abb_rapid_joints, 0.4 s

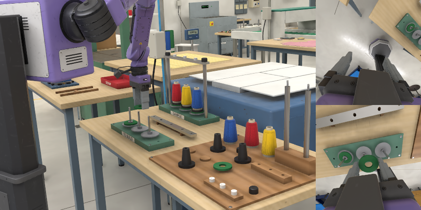R joints 121 0 28 100 -37 -38 92, 454 -76 131, -1 0 -100, -43 -91 1, 58. L joints 170 87 25 131 -34 -124 86, 361 330 364, 0 0 -100, 0 -100 0, 94. Torso joints 838. Base. Camera -784 -1088 534, 77 58 -25, 59 -81 -6
T_ROB_R: MoveAbsJ [120.6,-0.2,27.7,100.3,-36.8,-38.5,92.1], vmax, fine, tool0;
T_ROB_R: g_MoveTo 58.1;
T_ROB_L: MoveAbsJ [170.4,86.6,25.3,131.3,-34.1,-123.6,86.4], vmax, fine, tool0;
T_ROB_L: g_MoveTo 94.0;
Set_torso [838.3];
Set_base [0.0,0.0,0.0];

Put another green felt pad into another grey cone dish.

T_ROB_R: MoveAbsJ [117.5,-3.2,28.4,96.1,-36.2,-38.6,92.9], vmax, fine, tool0;
T_ROB_R: g_MoveTo 53.3;
T_ROB_L: MoveAbsJ [170.5,86.7,25.3,131.3,-34.0,-123.7,86.5], vmax, fine, tool0;
Set_base [-0.2,0.0,0.0];
